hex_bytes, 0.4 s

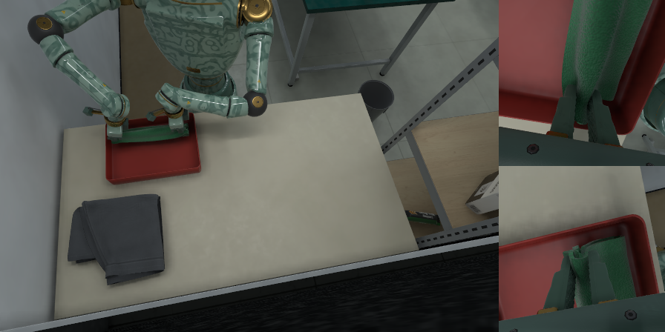R -458 1053 538, -33 94 -5, -16 -1 99, 16. L -212 1055 581, 1 100 0, -15 0 99, 14. Base. Camera 1136, 5 93 37, 100 -6 0

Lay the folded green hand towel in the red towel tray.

7C470B888800800800E6A7F370E89F800800800E90800800800
